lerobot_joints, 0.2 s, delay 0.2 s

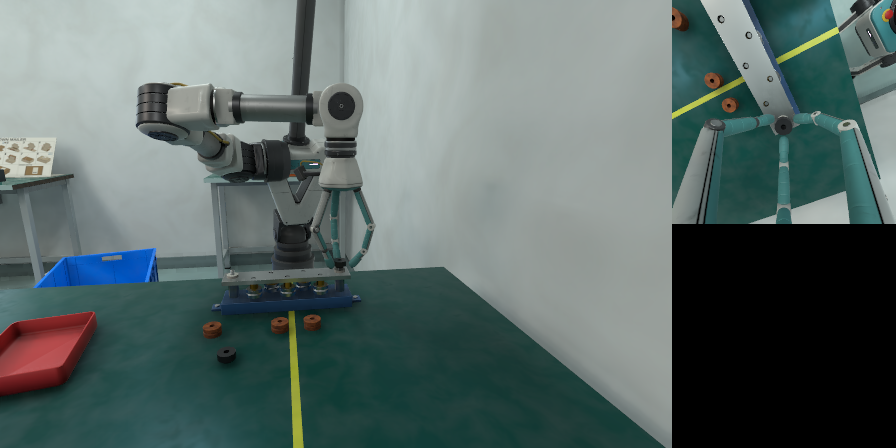R joints 132 32 -99 103 109 -89 -41, 660 -82 88, 0 0 -100, -35 94 0, 34, tips 0 -24 199, 20 11 200, -21 12 200. Torso joints 119. Base. Camera 1295 -349 329, -90 37 -24, 38 93 0
{"j1.pos": 132.3, "j2.pos": 31.9, "j3.pos": -99.1, "j4.pos": 102.9, "j5.pos": 109.2, "j6.pos": -88.9, "j7.pos": -41.3, "grip.pos": 20, "thumb_x.pos": 0.0, "thumb_y.pos": -23.6, "thumb_z.pos": 199.2, "index_x.pos": 20.4, "index_y.pos": 11.4, "index_z.pos": 199.7, "middle_x.pos": -20.7, "middle_y.pos": 11.7, "middle_z.pos": 199.7, "t1.pos": 118.9, "forward.pos": 0.0, "left.pos": 0.0, "turn_left.pos": 0.0}

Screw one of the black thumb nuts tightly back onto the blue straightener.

{"j1.pos": 127.8, "j2.pos": 32.4, "j3.pos": -93.4, "j4.pos": 103.0, "j5.pos": 106.1, "j6.pos": -92.9, "j7.pos": -103.4, "grip.pos": 20, "thumb_x.pos": 0.0, "thumb_y.pos": -23.6, "thumb_z.pos": 199.2, "index_x.pos": 20.9, "index_y.pos": 11.3, "index_z.pos": 199.6, "middle_x.pos": -20.6, "middle_y.pos": 11.5, "middle_z.pos": 199.8, "t1.pos": 119.2, "forward.pos": 0.0, "left.pos": 0.0, "turn_left.pos": 0.0}
